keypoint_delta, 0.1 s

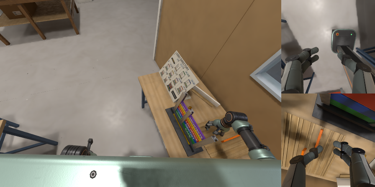R 499 799 218, -2 100 0, -67 -1 74, 27, tips 0 -23 145, 12 21 147, -12 21 147. L -251 701 35, -3 100 0, 100 3 -6, 49, tips 0 34 146, 12 -32 146, -12 -32 146. Base. Camera 942, 0 83 55, 100 0 0

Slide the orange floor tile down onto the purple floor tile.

R517535484496500489511500510t500500500i500500500m500500500 L500500500504500500495500500t500500500i500500500m500500500 B500500500
